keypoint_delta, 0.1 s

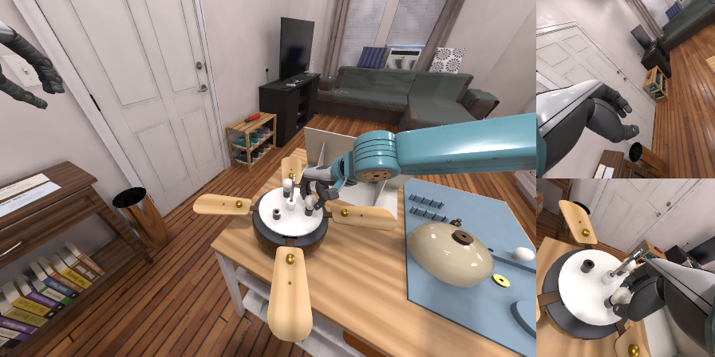R 121 358 344, 0 100 -1, -45 1 89, 27, tips 14 27 124, 22 71 125, 4 68 125. L -388 79 334, -1 94 34, 5 34 -94, 26, tips 15 -26 124, 21 -68 125, 5 -68 125. Base. Head 0 39. Camera 546, 0 63 78, 100 0 0

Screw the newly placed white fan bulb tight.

R499499501480500510520500490t502510498i499494499m500495499 L499500500501499504501502495t500500500i500499500m500501500 B500500500 E500500
